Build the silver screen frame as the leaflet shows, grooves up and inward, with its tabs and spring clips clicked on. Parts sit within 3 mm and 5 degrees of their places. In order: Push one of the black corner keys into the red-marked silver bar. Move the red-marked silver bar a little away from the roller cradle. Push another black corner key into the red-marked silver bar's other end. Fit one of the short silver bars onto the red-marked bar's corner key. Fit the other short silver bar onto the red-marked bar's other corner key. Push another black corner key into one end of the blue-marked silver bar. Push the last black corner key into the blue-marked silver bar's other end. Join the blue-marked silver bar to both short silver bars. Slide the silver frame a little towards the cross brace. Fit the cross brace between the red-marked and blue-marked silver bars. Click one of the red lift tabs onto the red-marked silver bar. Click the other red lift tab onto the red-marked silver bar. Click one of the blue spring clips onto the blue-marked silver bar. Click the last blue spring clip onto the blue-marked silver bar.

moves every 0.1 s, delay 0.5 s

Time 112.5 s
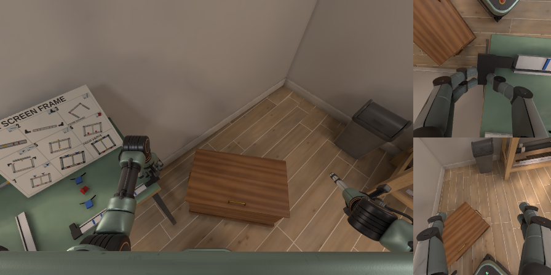C556 R623658302546573550563513423126t500425646i512574647m488574647e631578211 L443691334498600505425502434015t500517645i512484647m488485646e444624253 E500556

hold
L499500499
L499501498
L498501495
L497501493i500509497
L495501493
L494501494
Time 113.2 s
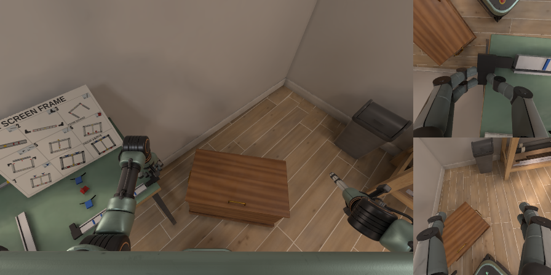C556 R623658302546573550563513423126t500425646i512574647m488574647e631578211 L443691334498600505425502434015t500517645i512484647m488485646e444624253 E500556

L494501495
L495501496
hold
hold
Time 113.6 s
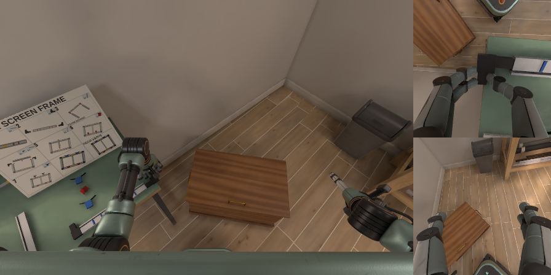C556 R623658302546573550563513423126t500425646i512574647m488574647e631578211 L442692333498600505425502434015t500516645i512484647m488485646e443624251 E500556

hold
hold
hold
L496501497
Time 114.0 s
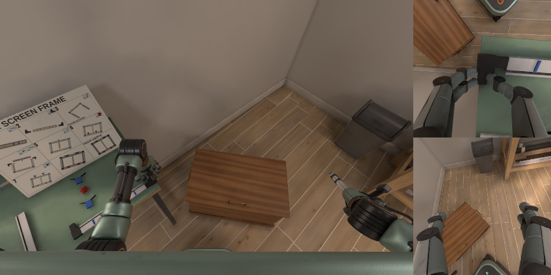C556 R623658302546573550563513423126t500425646i512574647m488574647e630578211 L441692331498600505425502434015t500516645i512484647m488485646e442625250 E500556

L494501494
L491501492
L490501491
L491501492
L492501493
Lt500495498
L494502495
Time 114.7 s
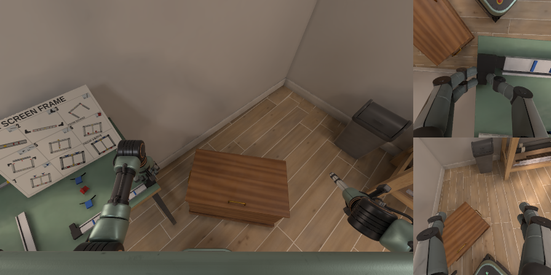C556 R623658302546573550563513423126t500425646i512574647m488574647e630578211 L439692330498600505425502434015t500516645i512484647m488485647e440625248 E500556

hold
Lt500494497i500514495
hold
hold
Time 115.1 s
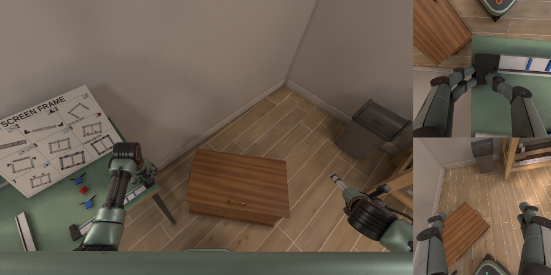C556 R622658302546573550563513423126t500425646i512574647m488574647e630578211 L437691328499600506425503434017t500514645i512478649m488483647e438625246 E500556

L494502495
L493502494
L492502493
L491502492
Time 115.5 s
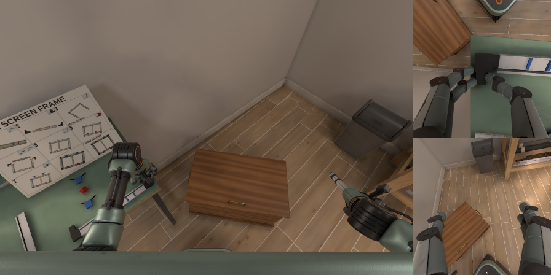C556 R622658302546573550563513423126t500425646i512574647m488574647e630578211 L437691328499600506425503434017t500514645i512477649m488483647e438625246 E500556

L491502493
L492502493
hold
L493502495
